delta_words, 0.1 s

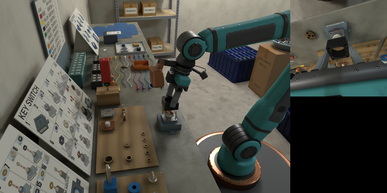R 96 477 723, -26 97 -4, 16 0 -99, 55. Camera 596, -1 54 84, 100 1 0

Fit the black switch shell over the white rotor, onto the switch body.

R down 14 near 1 tipright 1 close 10
